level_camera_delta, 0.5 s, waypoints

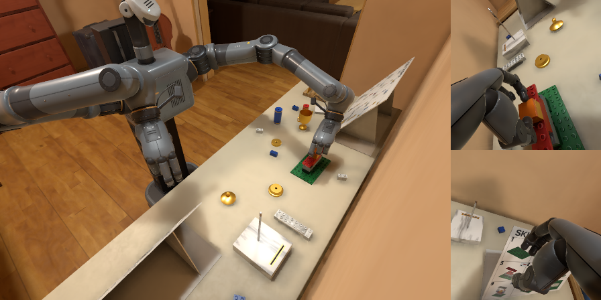R -163 446 384, 1 100 -1, 35 -1 -94, 44, tips 17 17 123, 26 77 124, 6 77 125, -13 40 66. L 310 661 631, 2 100 1, 52 -1 85, 14, tips 16 -25 108, 26 -66 110, 6 -45 63, -14 -43 57. Base. Camera 1512, -4 70 71, 100 6 0

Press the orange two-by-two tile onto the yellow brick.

R501500500t500500500i500500500m500500500r500501499 L503489500499500502507t500506500i501494500m500500502r500500502 B500500500
